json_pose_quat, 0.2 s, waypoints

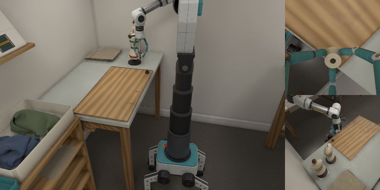R 326 -398 975, 0 0 -100, 7 -100 0, 29, tips 0 -20 199, 19 11 199, -18 10 199. Base. Camera 44 1159 1652, 15 -83 -55, -99 -16 -3
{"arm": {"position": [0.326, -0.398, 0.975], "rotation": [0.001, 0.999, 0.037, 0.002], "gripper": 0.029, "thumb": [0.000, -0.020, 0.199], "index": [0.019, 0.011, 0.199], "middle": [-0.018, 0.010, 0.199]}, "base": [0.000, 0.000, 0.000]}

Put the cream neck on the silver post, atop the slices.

{"arm": {"position": [0.345, -0.474, 1.069], "rotation": [0.001, 0.999, 0.035, -0.001], "gripper": 0.015, "thumb": [0.000, -0.012, 0.196], "index": [0.007, 0.004, 0.195], "middle": [-0.005, 0.003, 0.195]}}
